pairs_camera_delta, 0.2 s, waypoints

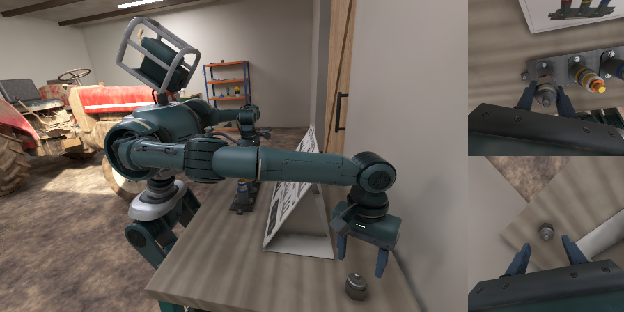R 266 222 480, 10 93 35, -72 -17 68, 62. L 72 35 1008, 9 93 35, -60 33 -73, 38. Base. Camera 495, -9 -93 -35

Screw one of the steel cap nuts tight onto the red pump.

R: position x=+0 y=+0 z=-1 rotation rx=-0.2 ry=-0.4 rz=+0.2 | L: position x=+0 y=-1 z=+0 rotation rx=+0.0 ry=+4.6 rz=+1.9 grip=-6 | base forward=+0 left=+0 turn_left=+0.0
